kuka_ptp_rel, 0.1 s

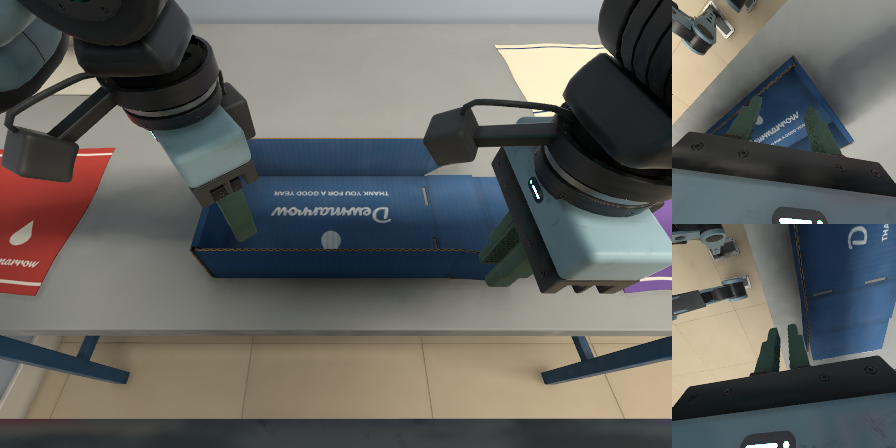R joints 134 42 -76 135 -72 99 5, 356 -148 110, 1 1 -100, 100 0 1, 12. L joints 137 34 -82 119 105 -97 34, 421 111 113, 0 -1 -100, 79 61 0, 57. Torso joints 258. Base. Head 0 56. Camera 229 0 365, 56 0 -83, 0 -100 0

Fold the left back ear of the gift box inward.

R: PTP_REL {A1 -0.01, A2 2.08, A3 0.47, A4 1.07, A5 0.52, A6 0.26, A7 -0.93}
R: GRIP(7.1)
L: PTP_REL {A1 0.04, A2 -0.40, A3 0.29, A4 0.16, A5 0.21, A6 -0.15, A7 -2.87}
